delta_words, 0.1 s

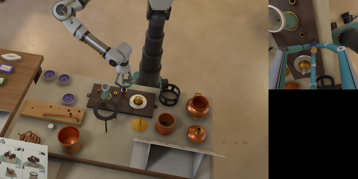R 9 1286 1031, 4 100 1, 78 -3 62, 20, tips 0 -14 198, 14 9 199, -16 10 199. Base. Camera 1365, 4 79 61, 100 -6 0

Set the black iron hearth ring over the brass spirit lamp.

R right 0 open 15t500491500i506503500m495503500 B500500500
